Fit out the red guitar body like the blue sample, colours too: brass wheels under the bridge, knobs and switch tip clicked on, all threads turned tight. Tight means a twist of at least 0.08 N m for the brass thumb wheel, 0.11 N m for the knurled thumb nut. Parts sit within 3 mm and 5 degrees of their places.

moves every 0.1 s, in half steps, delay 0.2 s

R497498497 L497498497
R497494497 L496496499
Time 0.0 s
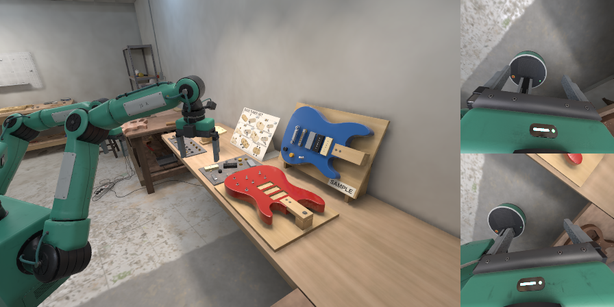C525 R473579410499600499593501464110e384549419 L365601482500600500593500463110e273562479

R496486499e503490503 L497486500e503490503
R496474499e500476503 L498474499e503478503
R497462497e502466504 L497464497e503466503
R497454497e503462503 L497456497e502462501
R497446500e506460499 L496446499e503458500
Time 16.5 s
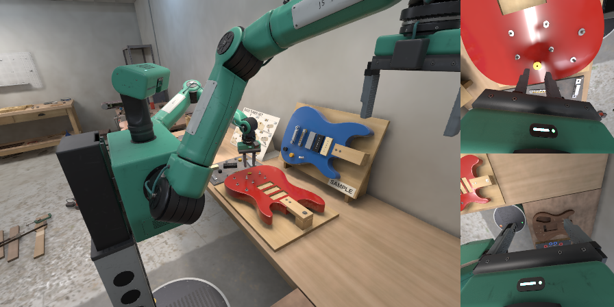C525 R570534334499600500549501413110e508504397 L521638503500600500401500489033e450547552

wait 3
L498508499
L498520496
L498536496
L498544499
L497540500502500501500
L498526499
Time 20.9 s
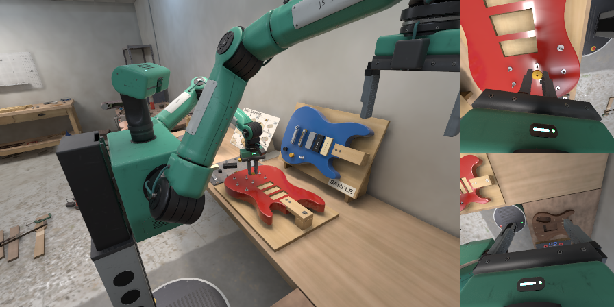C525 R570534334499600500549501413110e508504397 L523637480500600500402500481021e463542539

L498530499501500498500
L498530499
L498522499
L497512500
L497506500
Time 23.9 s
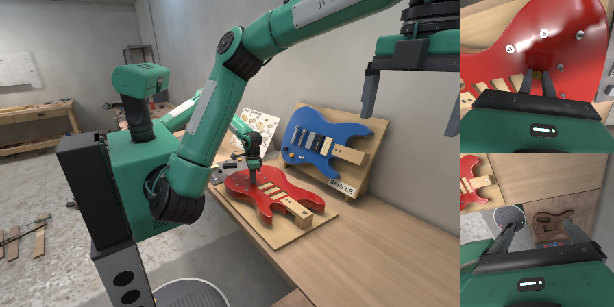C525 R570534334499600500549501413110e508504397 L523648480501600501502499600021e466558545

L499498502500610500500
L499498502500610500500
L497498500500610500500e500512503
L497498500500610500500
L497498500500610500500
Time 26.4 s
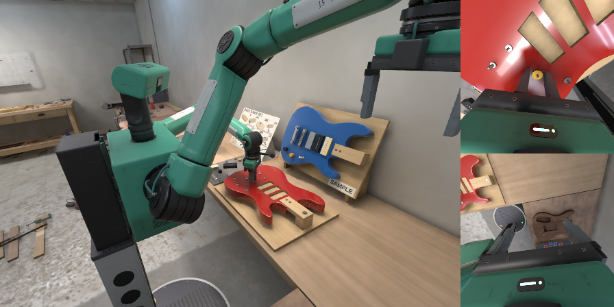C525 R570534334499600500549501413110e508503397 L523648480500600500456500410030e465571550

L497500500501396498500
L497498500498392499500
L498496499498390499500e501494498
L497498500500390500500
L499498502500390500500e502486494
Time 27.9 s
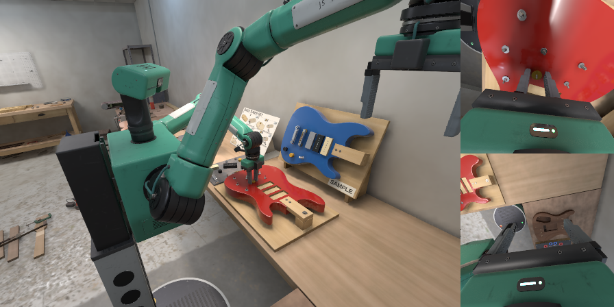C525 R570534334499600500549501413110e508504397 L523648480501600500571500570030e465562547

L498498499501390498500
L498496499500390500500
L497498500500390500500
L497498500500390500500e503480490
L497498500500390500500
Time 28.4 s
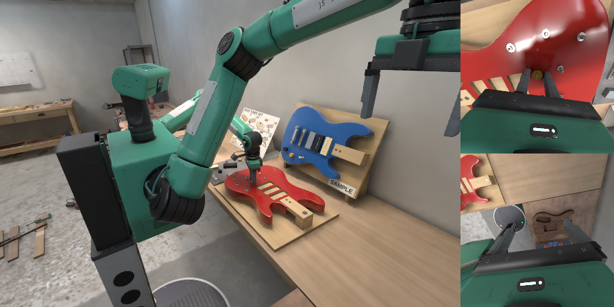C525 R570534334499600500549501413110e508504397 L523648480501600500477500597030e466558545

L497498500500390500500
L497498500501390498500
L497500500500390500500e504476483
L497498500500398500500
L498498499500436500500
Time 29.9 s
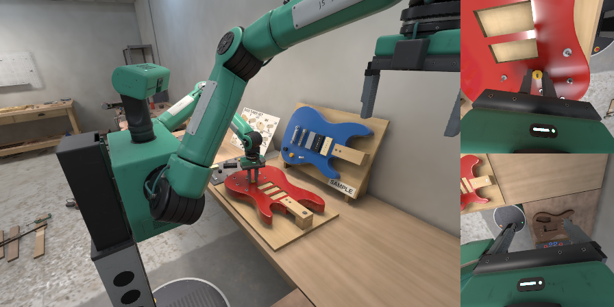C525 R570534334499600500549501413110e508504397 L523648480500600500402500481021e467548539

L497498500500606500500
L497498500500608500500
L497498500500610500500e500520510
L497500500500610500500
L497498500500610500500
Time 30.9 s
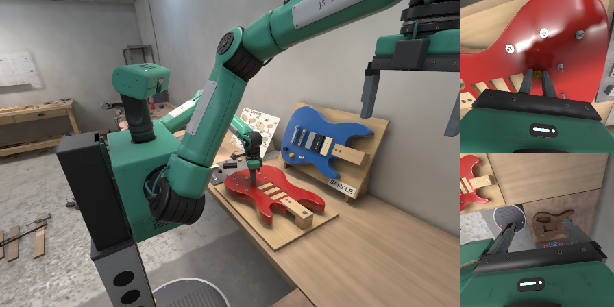C525 R570534334499600500549501413110e508504397 L523648480501600500502500600021e466559545

L497498500500610500500
L497498500500610500500
L497498500500610500500e499512504
L499500502500610500500
L499500502500610500500
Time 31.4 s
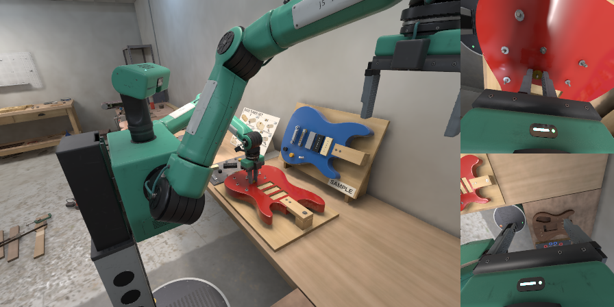C525 R570534334499600500549501413110e508504397 L523648480501600500587499550021e465564547

L499498502500610500500
L497498503500610500500e500510503
L497498503500608500500
L499498502501608498500
L499498502501610498500
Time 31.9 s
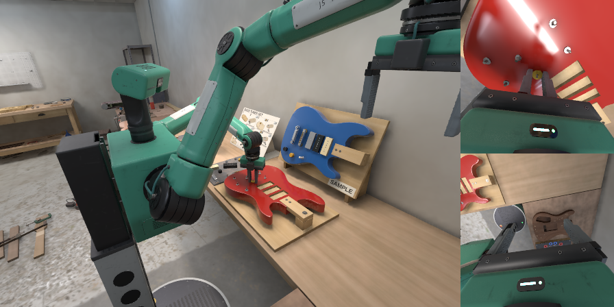C525 R570534334499600500549501413110e508504397 L523648480501600500587499451021e465567548

L499498502500610500500e502510501
L499498502500610500500
L499500502501610498500
L499500502501602498500e501504498
L499498502500564500500
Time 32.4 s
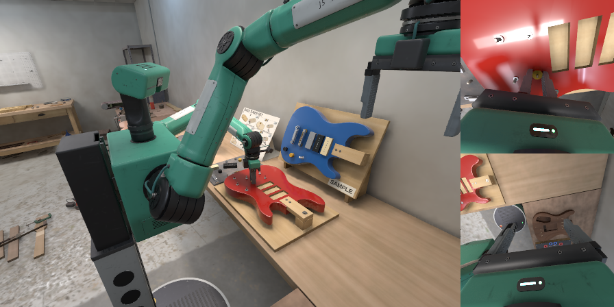C525 R570534334499600500549501413110e508504397 L523648480501600500503500400021e465570550

L497498500500524500500
hold
hold
L497498500500498500510
L498498499500500500509
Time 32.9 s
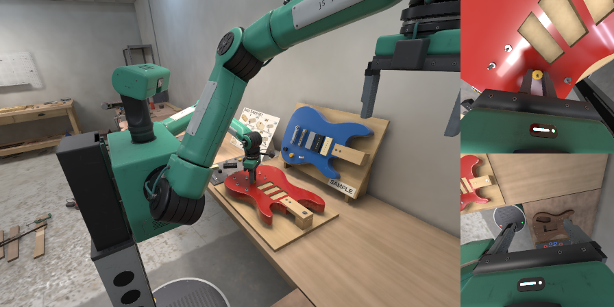C525 R570534334499600500549501413110e508504397 L523648480501600500455500410021e465571550

hold
hold
hold
L497498500
L497498500500492500500
L497498500500454500500
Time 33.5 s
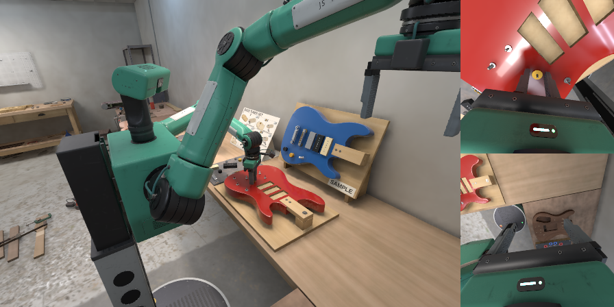C525 R570534334499600500549501413110e508504397 L523648480501600500455500411031e465571550

L497500500500412500500
L497500500500394500500
L498498499500390500500e504490495
L498498499500390500500
L500498500500390500500
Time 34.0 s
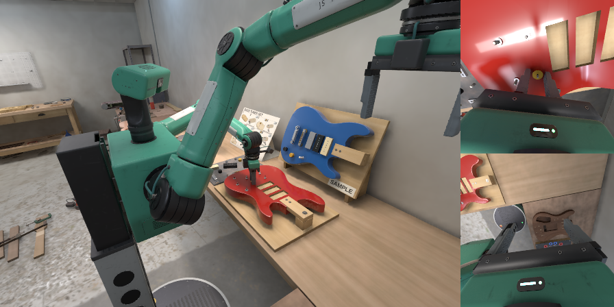C525 R570534334499600500549501413110e508504397 L523648480501600500518500402030e465570550

L499498502500390500500e501488496
L497498500500390500500
L496498499500390500500
L497498500500390500500
L497498500501390498500e501486496
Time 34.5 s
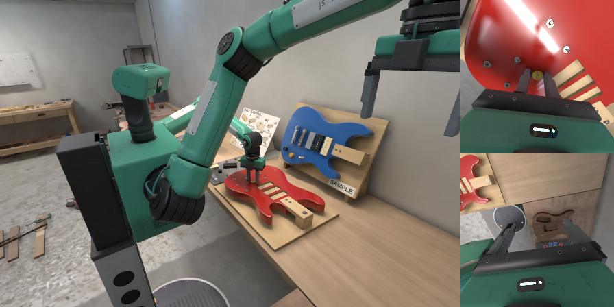C525 R570534334499600500549501413110e508504397 L523648480500600500594500465030e465567548

L497498500501390498500
L498498499498390499500
L500498500498390499500e502488494
L499498502500390500500
L497498500500390500500
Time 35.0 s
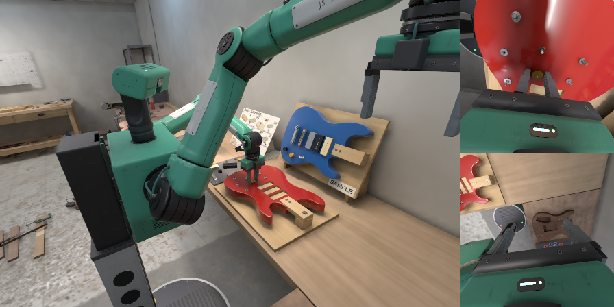C525 R570534334499600500549501413110e508504397 L523648480501600500578499563030e465564547

L496500499500392500500e504486493
L497498500500392500500
L498498499500390500500
L498498499500390500500e503482490
L497498500500390500500
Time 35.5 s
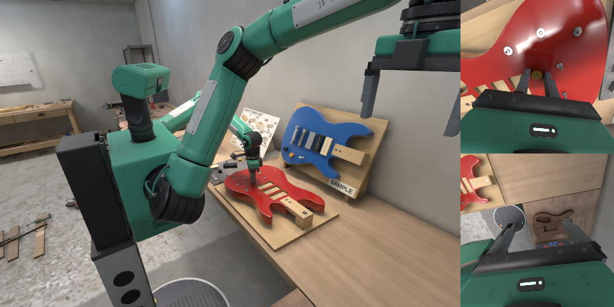C525 R570534334499600500549501413110e508504397 L523648480501600500487500599030e466559545

L497498500500390500500
L497500500500390500500e503480487
L497498500500390500500
L497498500500390500500
L497498500500398500500
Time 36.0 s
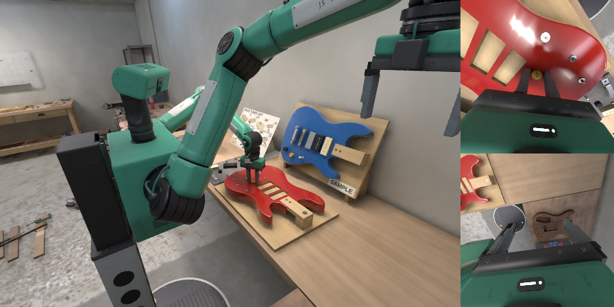C525 R570534334499600500549500413110e508504397 L523648480501600500408501540030e466554543

L499498502500436500500
L498498499500476500500
hold
hold
L497498500500502500470
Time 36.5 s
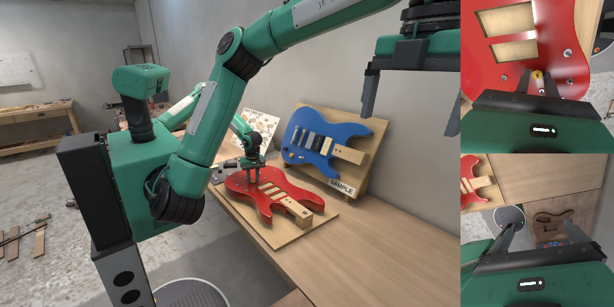C525 R570534334499600500549501413110e508504397 L523648480501600500402501481030e466550540

hold
hold
hold
L497498500500506500500
L497498500500546500500
L497498500501588498500e501518508
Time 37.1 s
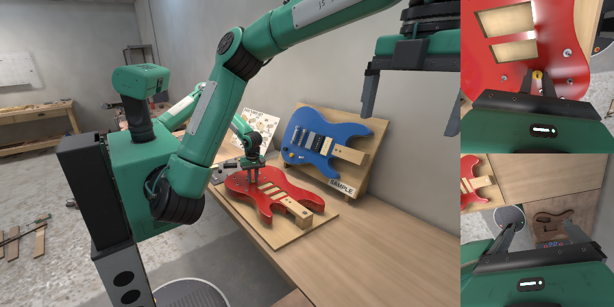C525 R570534334499600500549501413110e508504397 L523648480501600500402501482021e466550540

L497500500501606498500
L497500500500608500500
L497498500500610500500
L497498500500610500500e500520510
L498498499500610500500
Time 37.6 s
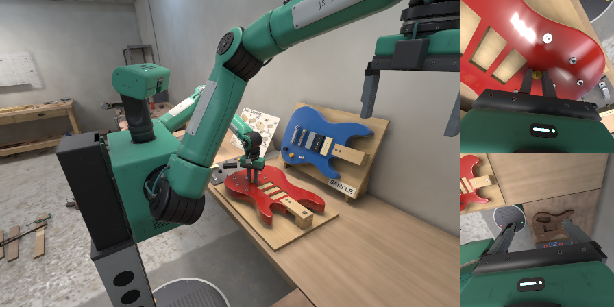C525 R570534334499600500549501413110e508504397 L523648480501600500415500553021e466554543

L498500499500610500500
L497500500500610500500
L497498500500610500500e499516507
L497498500500610500500
L497498500500610500500
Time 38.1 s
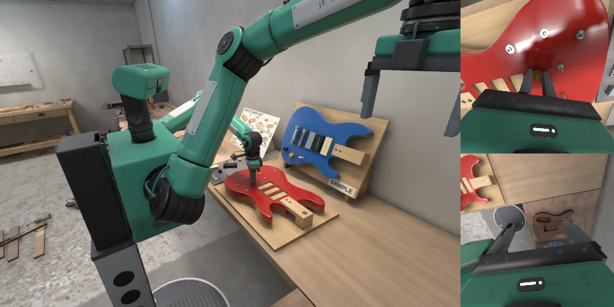C525 R570534334499600500549501413110e508504397 L523648480501600500502500600021e466560546

L497500500500610500500e501516506
L497500500500610500500
L497498500500610500500
L497498500500610500500
L497498500500610500500e500512503
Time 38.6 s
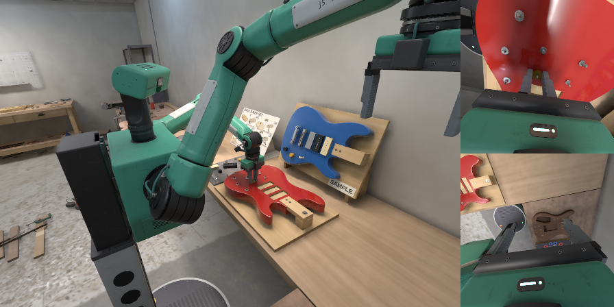C525 R570534334499600500549501413110e508504397 L523648480501600500587499550021e465564547

L499498502500610500500
L497498500500608500500
L497498500500608500500e502512501
L497500500500610500500
L498500499500612500500
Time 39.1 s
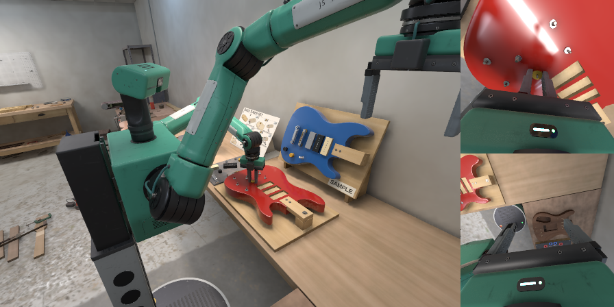C525 R570534334499600500549501413110e508504397 L523648480501600500587499451021e465568549

L498498499500610500500e502510501
L500498500500610500500
L497498500501610498500
L497500500501602498500
L497500500500564500500
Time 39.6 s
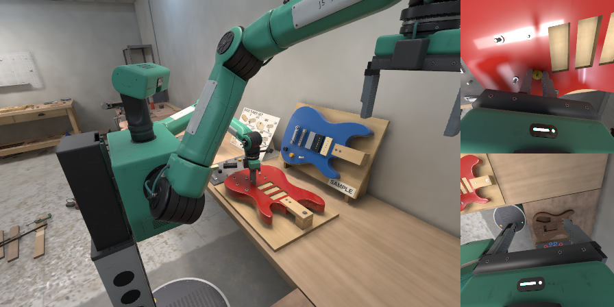C525 R570534334499600500549501413110e508504397 L523648480501600500503500400020e465570549

L499498502500524500500
hold
hold
L497498500500498500510
L498498499500500500509
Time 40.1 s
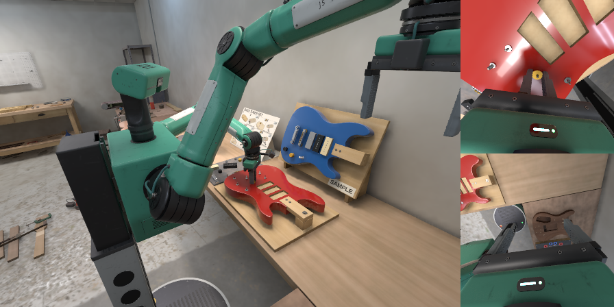C525 R570534334499600500549501413110e508504397 L523648480501600500455500411020e465572550

hold
hold
L497498500500492500500e503496497
L497500500500454500500e503492497
L497500500500412500500
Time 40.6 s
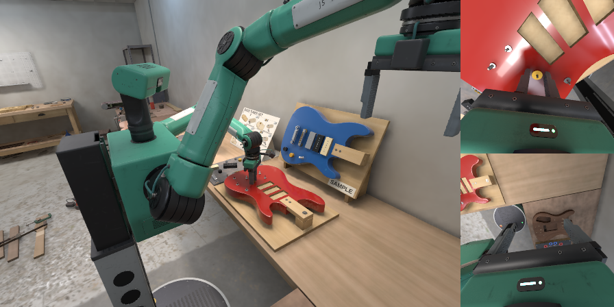C525 R570534334499600500549501413110e508504397 L523648480501600500455500411029e465572550

L497500500500394500500
L497498500500390500500e501490496
L497498500500390500500
L498498499500390500500
L498498499500390500500e503492497
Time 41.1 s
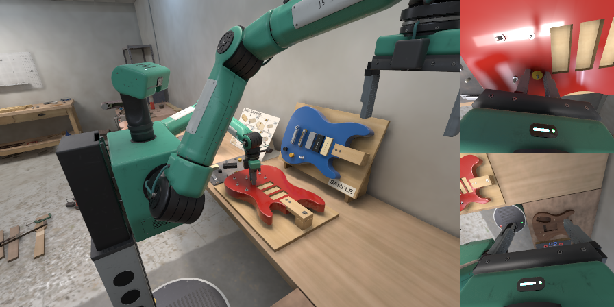C525 R570534334499600500549501413110e508504397 L523648480501600500528500404029e465570549

L497498500500390500500
L497498500500390500500
L497498500501390498500e501488496
L497498500501390498500
L498498499498390499500e501486496
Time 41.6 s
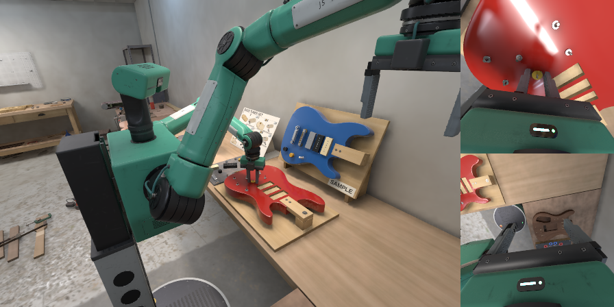C525 R570534334499600500549501413110e508504397 L523648480500600500597500475029e465567548

L497498500498390499500
L497498500500390500500
L497500500500390500500e504488493
L498498499500390500500
L498498499500392500500
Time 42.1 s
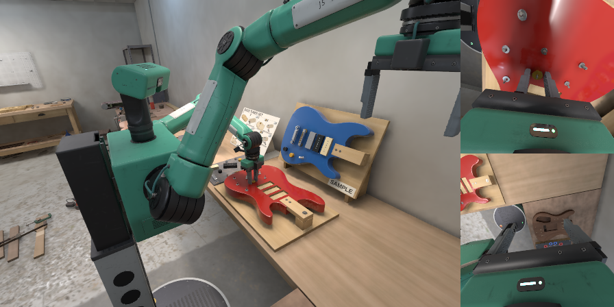C525 R570534334499600500549501413110e508504397 L523648480501600500572499570029e465563547

L497498500500392500500e502484491
L497498500501390498500
L497498500501398498500
L497498500500436500500
L497498500500476500500
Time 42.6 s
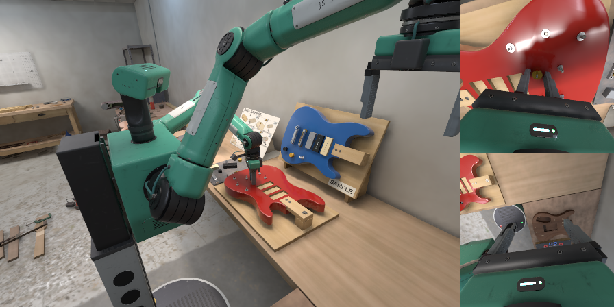C525 R570534334499600500549501413110e508504397 L523648480501600500477500597029e466558545

hold
hold
L498498499500500500471
hold
hold
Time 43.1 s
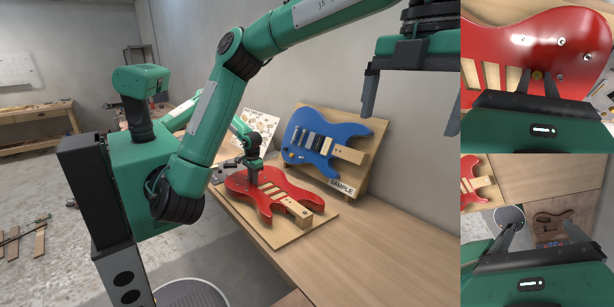C525 R570534334499600500549501413110e508504397 L523648480501600500450500587029e466557544

hold
L499498502500508500500
L499498502500548500500
L499498502498588499500e499514507
L499498502498606499500
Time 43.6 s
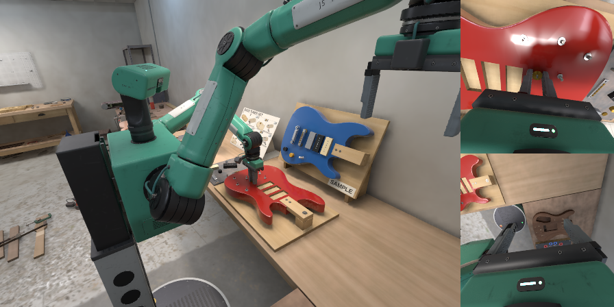C525 R570534334499600500549501413110e508504397 L523648480500600500452500588021e466558544

L499498502500610500500
L499500502500612500500
L498500499500612500500e501516506
L498500499500610497500
L498498499500610497500
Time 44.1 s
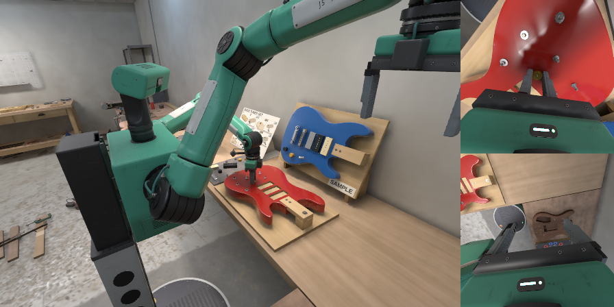C525 R570534334499600500549501413110e508504397 L523648480500600500543500590021e466562547

L499498502500612500500
L497498500500612500500e500512503
L497498500500610500500
L497498500500610500500
L497500500500612500500
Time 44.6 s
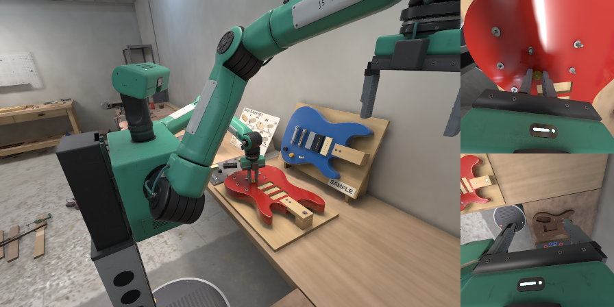C525 R570534334499600500549501413110e508504397 L523648480501600500600499508021e465566548

L498500499500612500500e503510500
L498498499501612498500
L498498499501604498500
L497498500500564500500
L497498500500522500500
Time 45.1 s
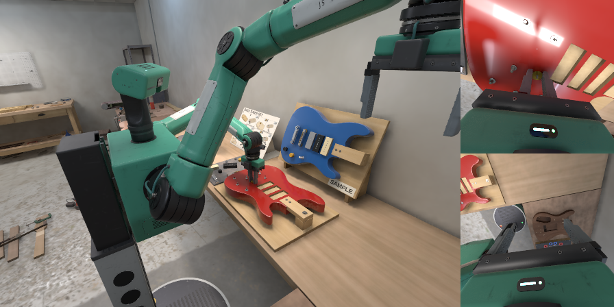C525 R570534334499600500549501413110e508504397 L523648480501600500557499418021e465569549

L497498500500504500500
hold
hold
L498498499500542500500
L498500499500586500500e504508498
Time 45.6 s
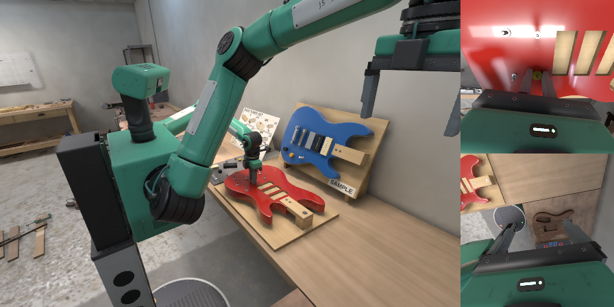C525 R570534334499600500549501413110e508504397 L523648480501600500532500405021e465570549

L497500500500604500500
L497498500501598498500
L497498500501560498500
L497498500500522500500
hold
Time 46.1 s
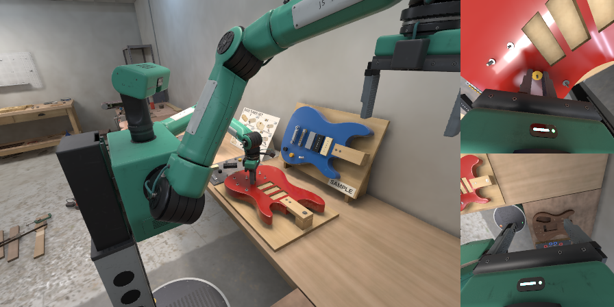C525 R570534334499600500549501413110e508504397 L523648480501600500459500409021e465572550

hold
L497498500500500500510
L497498500500500500509
L499498502500492500500
L500498500500454500500e503494497
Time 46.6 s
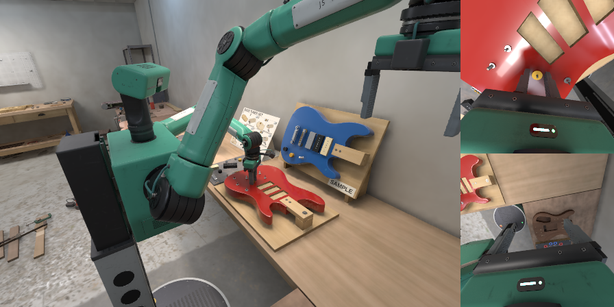C525 R570534334499600500549501413110e508504397 L523648480501600500455500411030e465572550

L498498499500414500500
L497498497500398500500e501486496
L497500500500394500500
L497498500500392500500
L497498500500392500500
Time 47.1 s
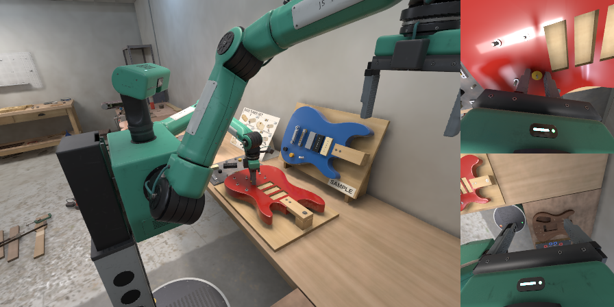C525 R570534334499600500549501413110e508504397 L523648480501600500516500401030e465570549

L497498500500394500500
L497498500500400500500e504490495
L498498499500438500500
L498498499500478500500
L497500500
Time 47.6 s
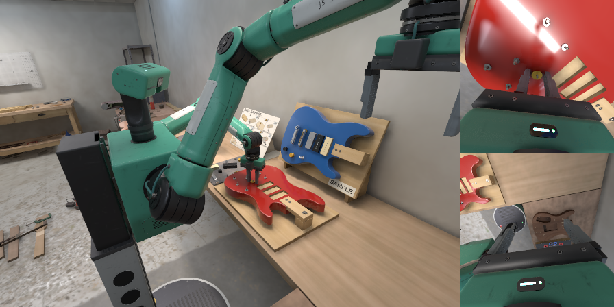C525 R570534334499600500549501413110e508504397 L523648480501600500589500455030e465568549

hold
L497498500500500500470
hold
hold
hold
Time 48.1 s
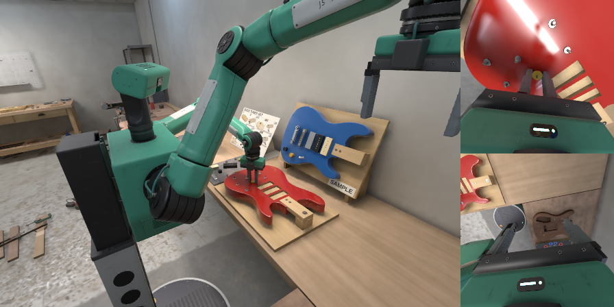C525 R570534334499600500549501413110e508504397 L523648480500600500591500459021e465567549

L497498500501508498500
L497498500501546498500
L499498502500586500500
L499500502500604500500e500514503
L499500502500602500500
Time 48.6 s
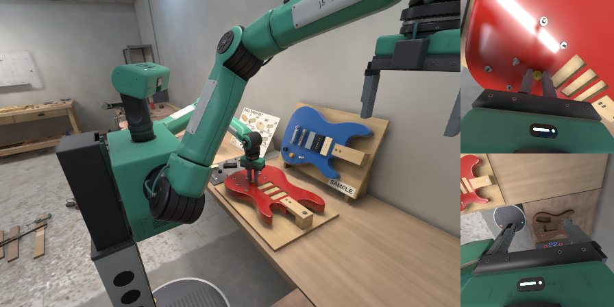C525 R570534334499600500549501413110e508504397 L523648480501600500579500439021e465568549

L497498500500564500500
L497498500500522500500
hold
hold
L497498500500544500500e501500498
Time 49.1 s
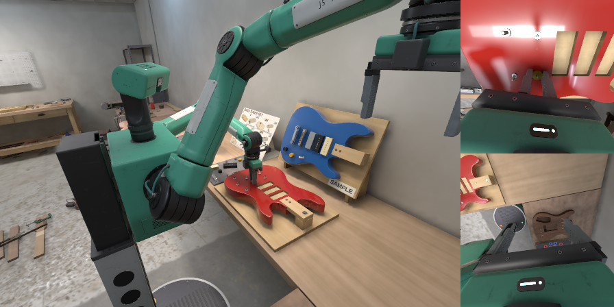C525 R570534334499600500549501413110e508504397 L523648480501600500532500405021e465570549

L497498500500588500500
L497498500500602500500
L497500500501596498500
L497500500501562498500
hold
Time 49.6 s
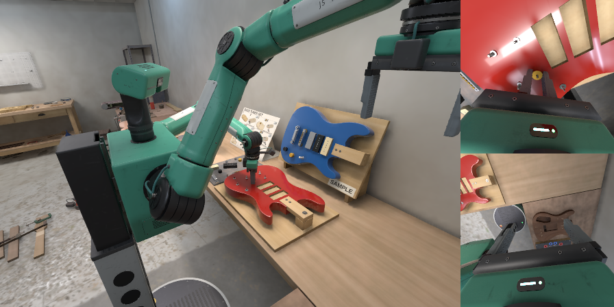C525 R570534334499600500549501413110e508504397 L523648480501600500473500404021e465571550

hold
L499498502500500500500
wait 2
L499498502500500500510
L499498502500500500509
L498498499500492500500e503494497
